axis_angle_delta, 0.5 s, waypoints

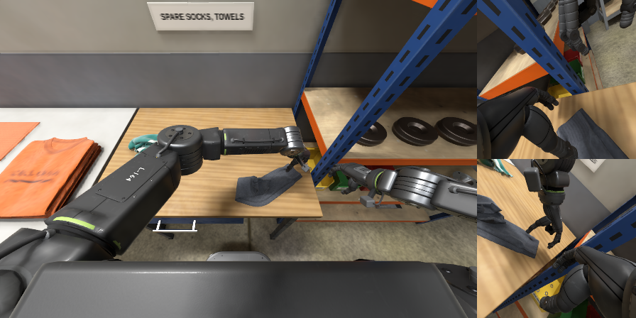R 361 -331 928, 5 1 -100, 96 26 5, 50, tips 12 8 104, 20 71 105, 6 71 105, -9 34 56, -18 33 50. L 463 -228 878, -4 5 -100, -55 83 6, 72, tips 13 3 105, 20 -82 105, 5 -82 106, -8 -34 56, -18 -33 50. Base. Head 0 55. Camera 125 -3 1405, 57 0 -82, 0 -100 0

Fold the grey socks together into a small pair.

right position: 0.0 0.0 0.0; gripper: 5.0; thumb: 0.0 0.0 0.0; index: 0.0 0.0 0.0; middle: 0.0 0.0 0.0; little: 0.0 0.0 0.0
left position: -0.1 0.0 -4.8; rotation: 0.98 -0.15 -0.12 0.2; gripper: 7.2; thumb: 0.0 0.0 0.0; middle: 0.0 0.0 0.0; ring: 0.0 0.0 0.0; little: 0.0 0.0 0.0
base: 0.0 0.0 0.0
head: -0.2 0.0
